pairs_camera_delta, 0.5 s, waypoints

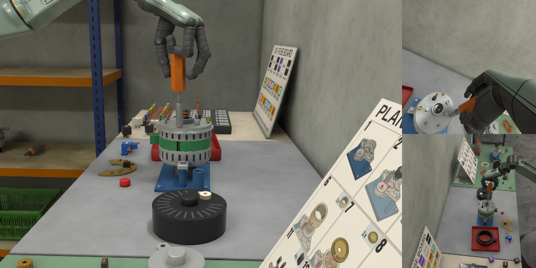R -43 -133 793, -2 97 25, 95 10 -30, 35, tips 20 29 148, 31 83 150, 8 83 150, -13 49 79. Base. Camera 323, 2 -97 -25

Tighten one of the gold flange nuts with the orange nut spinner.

position x=+0 y=+0 z=+0 rotation rx=+1.0 ry=-39.7 rz=-10.3 grip=+1 thumb thumb_x=+0 thumb_y=+0 thumb_z=+0 index index_x=+0 index_y=+0 index_z=+0 middle middle_x=+0 middle_y=+0 middle_z=+0 ring ring_x=+0 ring_y=+0 ring_z=+1
